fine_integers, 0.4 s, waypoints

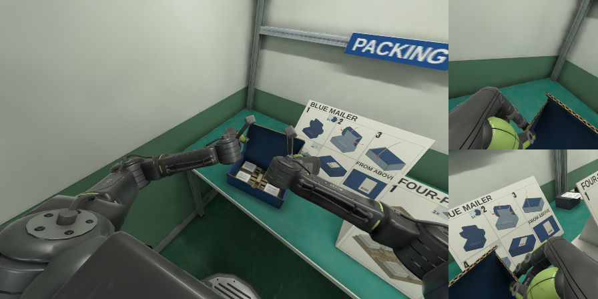R 559 -27 191, 72 25 -65, 34 -94 1, 0, tips 21 35 123, 24 52 126, 4 45 122, -10 43 56, -22 42 51. L 574 185 190, 67 -36 -65, -49 -87 -3, 0, tips 20 -39 124, 16 -53 126, 6 -45 63, -10 -43 56, -22 -42 51. Base. Camera 97 38 627, 63 31 -71, 45 -89 0
55865,-2669,19080,-26934,-4751,-12454,0,2060,3537,12317,2416,5239,12605,361,4523,12179,-995,4267,5573,-2192,4217,5100,57389,18493,19035,26015,-7045,12046,0,1995,-3923,12363,1624,-5337,12608,648,-4475,6290,-1040,-4327,5616,-2188,-4175,5107,0,0,0

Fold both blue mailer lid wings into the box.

53209,-1702,17481,-25787,-5692,-13886,0,1171,4971,11829,1993,3743,12000,545,4624,12326,-1021,4250,5576,-2158,4217,5103,54727,17702,17478,24716,-7779,13369,0,1298,-5467,11687,2121,-2859,11414,649,-4477,6280,-1061,-4356,5605,-2150,-4177,5107,2,-3,-5
